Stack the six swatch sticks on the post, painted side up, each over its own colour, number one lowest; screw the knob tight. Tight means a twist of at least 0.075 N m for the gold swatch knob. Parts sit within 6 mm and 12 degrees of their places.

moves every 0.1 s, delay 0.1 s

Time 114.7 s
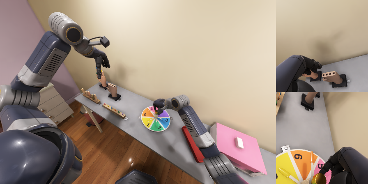C543 R530639348500600500461500592012t516528624i515567625m507545563r490543556l478541551e576620262 L448564360500600500487500401096t515512623i521394624m504394625r487393622l472396602e391558301

R502499500500522499500
R502499499501510500500
hold
hold
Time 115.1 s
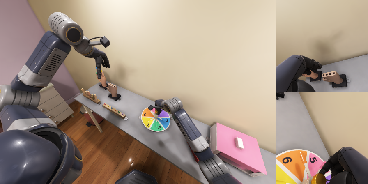C543 R530639348500600500487500599012t516528624i515567625m507545563r490543556l478541551e574621262 L448564360500600500487500401096t515512623i521394624m504394625r487393622l472396602e391558301

Rt499507498i501493498
Rt500502500i501498500
Rt500499500i500501500
Rt500498500i500502500
Rt500497500i500503500
hold
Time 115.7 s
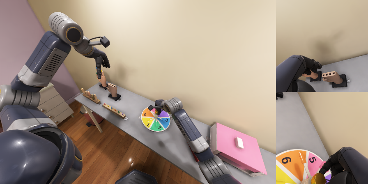C543 R530639348500600500487500599016t516526624i515569625m507545563r490543556l478541551e573621262 L448564360500600500487500401096t515512623i521394624m504394625r487393622l472396602e391558301

R500500499t500498500m500499502r500499502l500499501
Rt499498500m500499506r500498504l500499503
Rt499498500m500498507r500499503l500499503
Rm500500506r500499506l501499505
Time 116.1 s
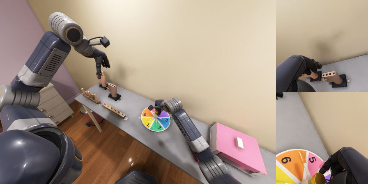C543 R530639348500600500486500599019t516523624i515571625m507543569r490541559l478540553e573621262 L448564360500600500487500401096t515512623i521394624m504394625r487393622l472396602e390558301

Ri500501500m500500505
Rr500499505l500500503
Rr500500502l500500502
R499499497m500501501r500500502l500500502
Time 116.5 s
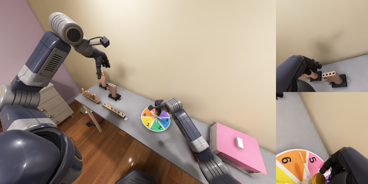C543 R530639348500600500486500599020t515523624i515572625m507543573r490540565l478540558e573621262 L448564360500600500487500401096t515512623i521394624m504394625r487393622l472396602e390558301

R494499492499500500500
R491499489
R499499494
R509499499i500498500
